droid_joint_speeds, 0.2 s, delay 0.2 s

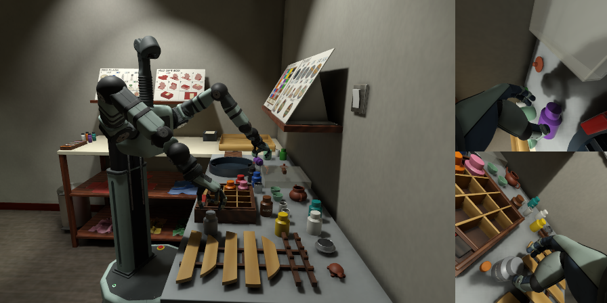R joints 137 34 6 95 1 -13 -51, 575 -303 898, 0 0 -100, 92 40 0, 48, tips 13 9 104, 20 69 106, 5 69 105, -8 34 55. L joints 125 -2 -19 99 29 -7 14, 484 470 869, -36 42 -83, -75 -66 0, 48, tips 12 -9 105, 20 -70 105, 5 -70 105, -8 -34 55. Torso joints 668. Base. Camera 967 -995 1282, -42 87 -25, 90 44 1

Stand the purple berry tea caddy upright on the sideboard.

[0.00, 0.00, 0.00, 0.00, 0.00, 0.00, 0.00, 0.40, 0.000, 0.000, 0.000, 0.000, 0.000, 0.000, 0.000, 0.000, 0.000, 0.000, 0.000, 0.000, -0.04, 0.01, 0.00, -0.01, 0.00, 0.03, 0.02, 0.44, -0.001, -0.010, 0.000, 0.000, 0.008, 0.000, 0.000, 0.010, 0.000, 0.000, 0.000, 0.000, 0.000, 0.000, 0.000, 0.00]
